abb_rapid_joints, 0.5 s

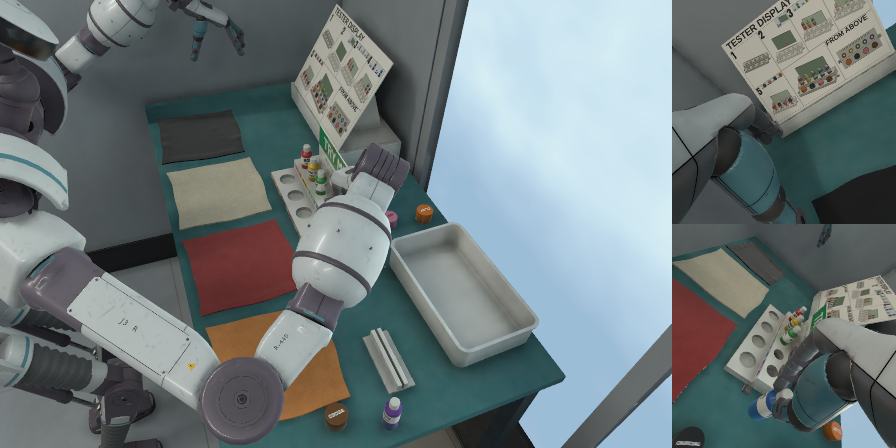R joints 90 51 -50 103 98 -77 -47, 709 -181 183, 12 2 -99, 2 100 2, 8, tips 21 42 153, 30 71 154, 5 71 154. L joints 30 62 29 116 66 -91 11, 584 572 239, 0 0 -100, -100 0 0, 119, tips 21 13 152, 30 -130 154, 6 -130 154. Torso joints 410. Base. Camera 347 -914 968, 29 65 -70, 93 -37 4
T_ROB_R: MoveAbsJ [89.9,50.6,-50.4,102.8,97.6,-77.4,-46.6], vmax, fine, tool0;
T_ROB_R: g_MoveTo 8.2;
T_ROB_R: Set_thumb [20.6,42.4,153.3];
T_ROB_R: Set_index [30.3,71.1,154.2];
T_ROB_R: Set_middle [5.4,71.0,153.9];
T_ROB_L: MoveAbsJ [29.8,62.4,29.2,116.1,65.7,-90.6,10.7], vmax, fine, tool0;
T_ROB_L: g_MoveTo 119.0;
T_ROB_L: Set_thumb [21.4,13.5,151.9];
T_ROB_L: Set_index [29.9,-129.6,153.6];
T_ROB_L: Set_middle [5.8,-130.1,154.5];
Set_torso [409.8];
Set_base [0.0,0.0,0.0];

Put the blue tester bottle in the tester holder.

T_ROB_R: MoveAbsJ [92.3,42.1,-54.1,103.0,91.6,-75.4,-38.5], vmax, fine, tool0;
T_ROB_R: g_MoveTo 0.0;
T_ROB_R: Set_thumb [22.6,55.9,149.3];
T_ROB_R: Set_index [29.7,62.2,151.2];
T_ROB_R: Set_middle [6.1,68.1,152.8];
T_ROB_L: MoveAbsJ [29.8,62.3,29.3,116.1,65.8,-90.6,10.7], vmax, fine, tool0;
Set_base [-0.1,-0.1,0.0];
